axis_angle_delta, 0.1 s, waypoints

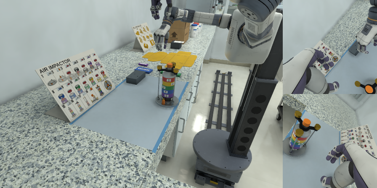R 527 87 279, 0 0 -100, 42 91 0, 42, tips 15 18 125, 24 75 125, 6 75 125, -10 40 66, -22 40 59. L 514 281 477, 0 0 -100, -88 47 0, 40, tips 15 -19 124, 24 -74 125, 6 -74 125, -10 -40 66, -21 -39 60. Base. Camera 390 1183 567, 21 -84 -49, -97 -24 0

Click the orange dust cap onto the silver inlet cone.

right position: 1.3 -3.4 -1.6; rotation: -0.80 0.57 0.20 0.2; gripper: 4.3; thumb: 0.0 -0.1 0.0; index: 0.0 0.0 0.0; middle: 0.0 0.1 0.0; ring: 0.0 0.0 0.0; little: 0.0 0.0 0.0
left position: 0.0 0.0 -0.1; rotation: 0.70 0.71 0.07 0.1; gripper: 4.0; thumb: 0.0 0.0 0.0; middle: 0.0 0.0 0.0; ring: 0.0 0.0 -0.1; little: 0.0 0.0 0.0
base: 0.0 0.0 0.0
